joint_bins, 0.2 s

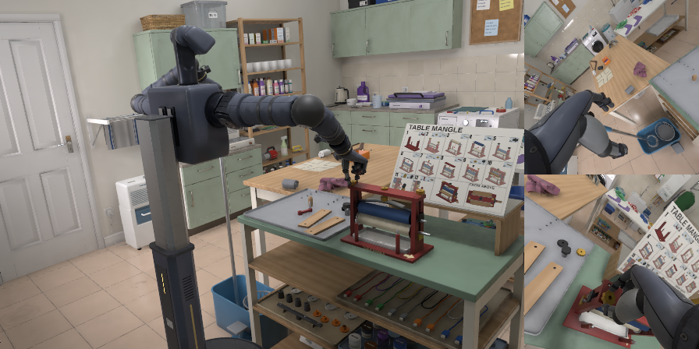R joints 48 94 -72 120 49 -40 52, 436 -432 234, -1 0 -100, 100 -9 -1, 11, tips 15 29 124, 15 65 125, 7 44 63, -10 41 57, -22 42 52. L joints 75 83 -38 128 86 -94 42, 411 345 512, 0 1 -100, -100 0 0, 75, tips 15 -2 125, 24 -92 125, 6 -92 126, -10 -40 66, -21 -40 59. Torso joints 904. Base. Camera -815 -1355 701, 63 73 -26, 74 -67 -8

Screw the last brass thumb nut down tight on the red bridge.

129 115 130 138 97 75 205 0 128 128 128 128 128 128 128 128 128 128 128 128 128 128 128 128 127 128 128 128 128 128 200 128 128 128 128 128 128 128 128 128 128 128 128 128 128 128 128 128 128 128
